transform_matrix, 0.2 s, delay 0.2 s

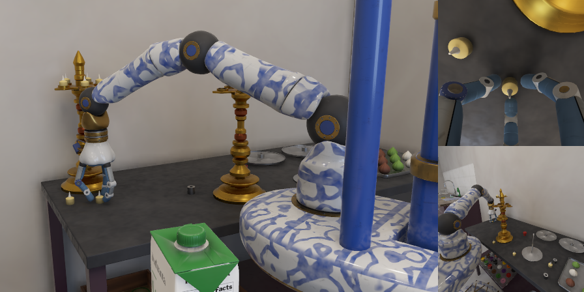R 650 149 21, -1 0 -100, -49 -87 0, 31, tips 0 -23 147, 20 12 147, -21 12 146. Base. Camera -339 850 443, 62 -75 -24, -77 -64 0
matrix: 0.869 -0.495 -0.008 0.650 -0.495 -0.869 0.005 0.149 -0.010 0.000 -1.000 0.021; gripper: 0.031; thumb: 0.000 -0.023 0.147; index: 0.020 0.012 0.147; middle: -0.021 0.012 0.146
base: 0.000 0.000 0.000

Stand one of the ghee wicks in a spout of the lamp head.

matrix: 0.869 -0.495 -0.006 0.651 -0.495 -0.869 0.005 0.149 -0.008 -0.001 -1.000 0.019; gripper: 0.017; thumb: 0.000 -0.015 0.147; index: 0.014 0.008 0.146; middle: -0.015 0.009 0.145
